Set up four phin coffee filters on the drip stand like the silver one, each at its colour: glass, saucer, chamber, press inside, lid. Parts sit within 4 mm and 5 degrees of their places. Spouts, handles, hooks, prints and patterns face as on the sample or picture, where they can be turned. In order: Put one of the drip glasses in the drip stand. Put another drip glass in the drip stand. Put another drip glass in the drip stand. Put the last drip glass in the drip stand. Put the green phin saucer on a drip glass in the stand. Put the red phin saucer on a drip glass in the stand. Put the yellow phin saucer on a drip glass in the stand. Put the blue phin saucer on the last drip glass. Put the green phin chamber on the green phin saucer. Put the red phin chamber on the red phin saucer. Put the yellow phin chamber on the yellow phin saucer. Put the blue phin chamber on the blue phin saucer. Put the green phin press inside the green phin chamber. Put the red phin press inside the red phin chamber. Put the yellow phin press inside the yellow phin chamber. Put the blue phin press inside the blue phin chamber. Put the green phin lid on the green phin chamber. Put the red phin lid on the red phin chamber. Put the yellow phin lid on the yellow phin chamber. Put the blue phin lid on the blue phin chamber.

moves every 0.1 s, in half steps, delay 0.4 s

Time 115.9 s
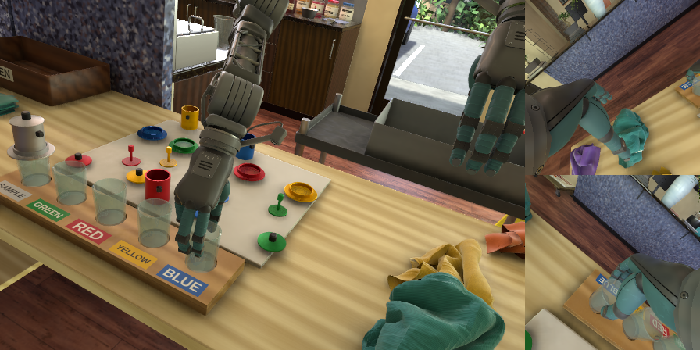C529 R496597367500600500467500406049t515513624i524577626m506578625r490543555e507522477 L571535351500600500544500590096t515512623i521394624m504394625r487393622e670488400

Rt500491500i500512500m500511500r500499503
Rt500491500m500511500r500498506
Rt500495500m500507500r500498508
hold
R500490500r500499504
R500472500
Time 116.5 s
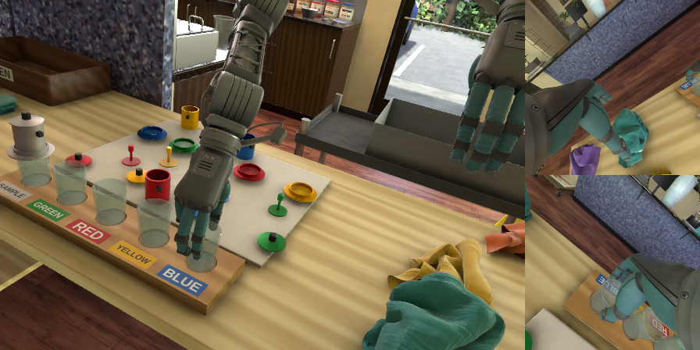C529 R496597367500600500467500406068t515505625i524588626m506588626r490542558e507522477 L571535351500600500544500590096t515512623i521394624m504394625r487393622e670488400

R499452509r500500502
R494432525500502500500
R487434551500504500500
R481452578502506499500
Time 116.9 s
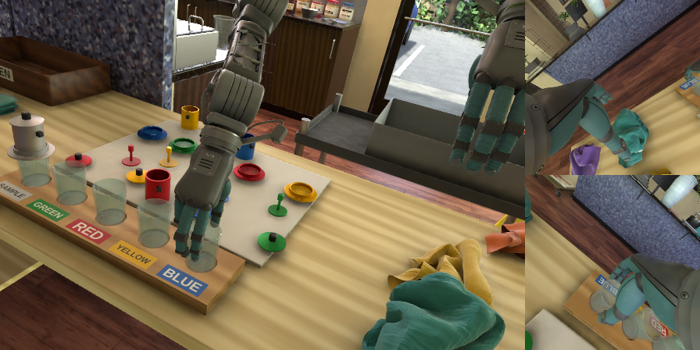C529 R496594367500600500467500406071t515503624i524590626m506590626r490540565e506522478 L571535351500600500544500590096t515512623i521394624m504394625r487393622e670488400

R477476596502506499500e455526595
R475490603500506500500
R473498604500506500500
R475504603502506499500
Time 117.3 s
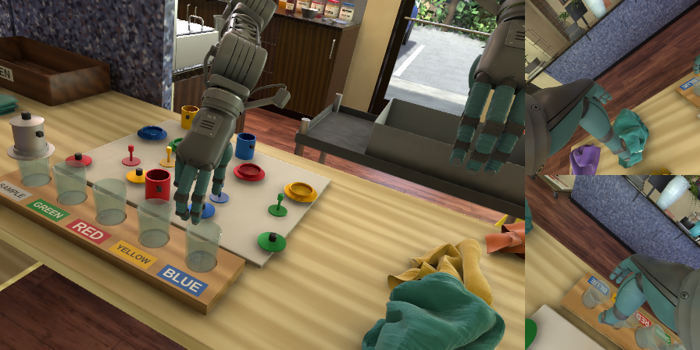C529 R493581377500600500464500407071t515504624i524590626m506590626r490540566e498528492 L571535351500600500544500590096t515512623i521394624m504394625r487393622e670488400

R474508601501508497500
R474512601502508499500
R474516601500508500500
R474518601500508500500
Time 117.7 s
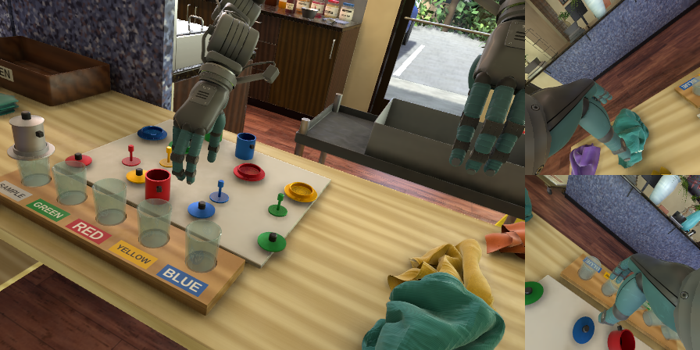C529 R487580400499600500460499408071t515504624i524590626m506590626r490540566e491531514 L571535351500600500544500590096t515512623i521394624m504394625r487393622e670488400

R474520601502508499500
R474522601502506499500
R474524599500506500500
R474526599500508500500
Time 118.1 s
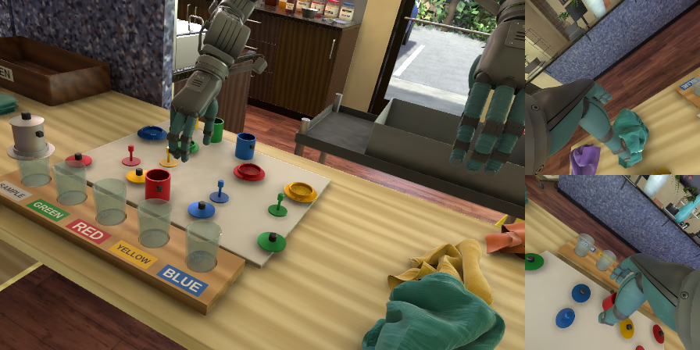C529 R482583422500600499454499411071t515504624i524590626m506590626r490540566e487530535 L571535351500600500544500590096t515512623i521394624m504394625r487393622e670488400

R475528599500508500500
R475532599500506500500
R475536597502506499500
R476538594502506499500e503456560
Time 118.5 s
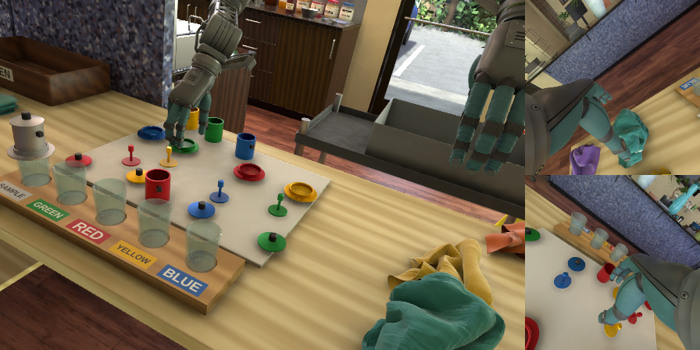C529 R476588444500600500450500414071t515504624i524590626m506590626r490540566e485523555 L571535352500600500544500590096t515512623i521394624m504394625r487393622e670488400

R479542583500506500500e509468547
R483546564500506500500e515486533
R490540541
R495526516
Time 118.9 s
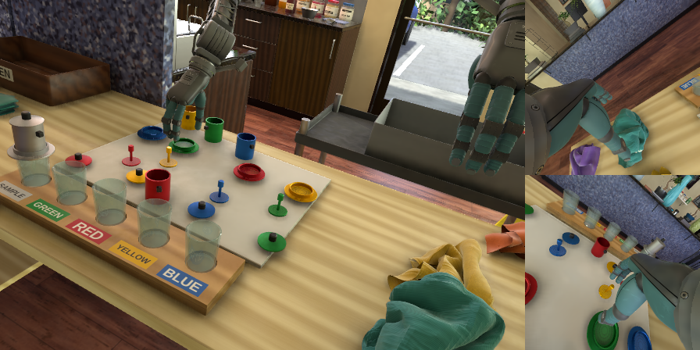C529 R471595465500600500446500416071t515504624i524590626m506590626r490540566e485513570 L571535351500600500544500590096t515512623i521394624m504394625r487393622e670488400

R497514503
hold
hold
hold
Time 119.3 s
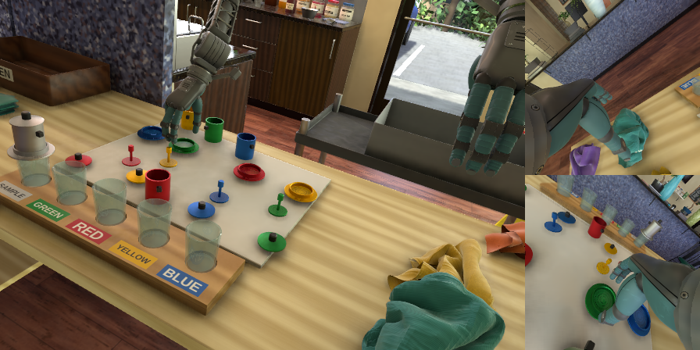C529 R468603475500600500444500417071t515504624i524590626m506590626r490540566e487512575 L571535352500600500544500590096t515512623i521394624m504394625r487393622e670488400

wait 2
R504504499
R506508500
R504514501
R503518501
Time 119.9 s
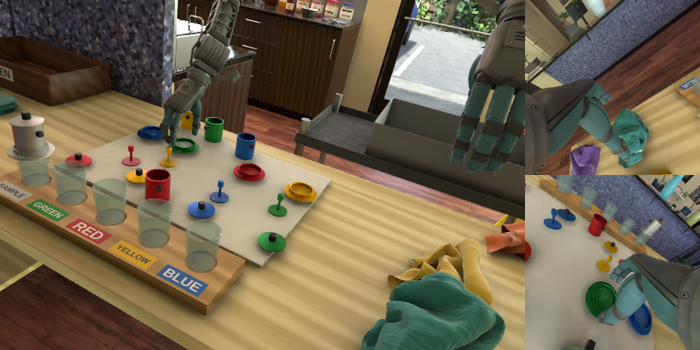C529 R468604475500600500444500417071t515504624i524590626m506590626r490540566e488512575 L571535351500600500544500590096t515512623i521394624m504394625r487393622e670488400

R500516500
R500510500
hold
hold
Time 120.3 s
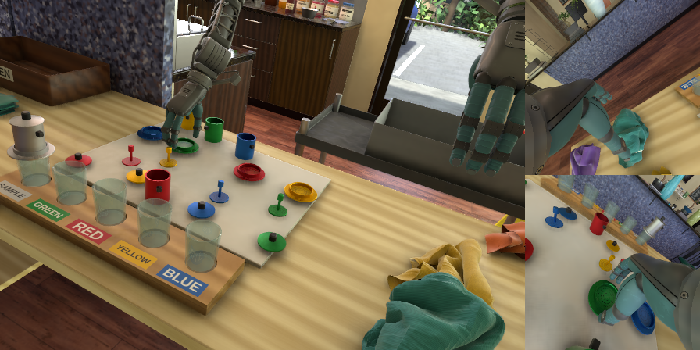C529 R469607475500600500444500417071t515504624i524590626m506590626r490540566e489514574 L571535351500600500544500590096t515512623i521394624m504394625r487393622e670488400

R500500500
hold
Rt500504500i500496500m500495500
hold
Rt500504500i500496500m500495500
Rt500504500i500496500m500495500
Rt500504500i500496500m500495500
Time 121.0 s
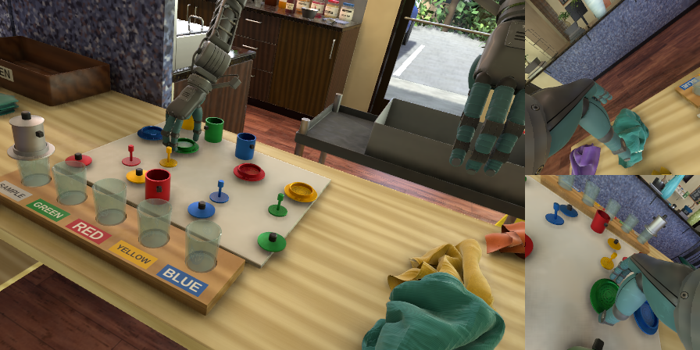C529 R469608475500600500444500417071t515504624i524590626m506590626r490540566e490515574 L571535351500600500544500590096t515512623i521394624m504394625r487393622e670488400

Rt500499500i500496500m500499500
Ri500495500
Ri500495500
Ri500495500
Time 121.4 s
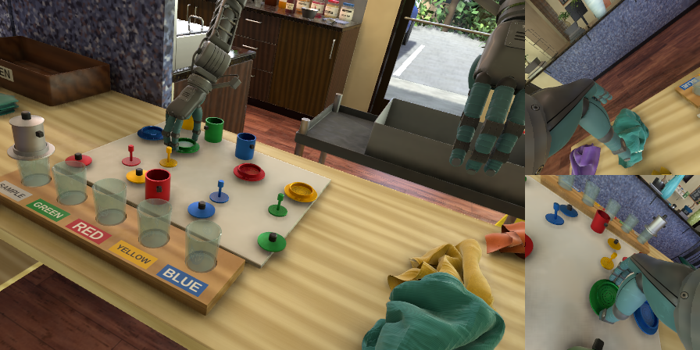C529 R469608475500600500444500417061t515508624i524584626m506584626r490540566e490515574 L571535351500600500544500590096t515512623i521394624m504394625r487393622e670488400

Rt500503500i500499500m500498500
Rt501508500i500497499m500496499r500500499
Rr500500497
Rt501508500i500496500m500496499
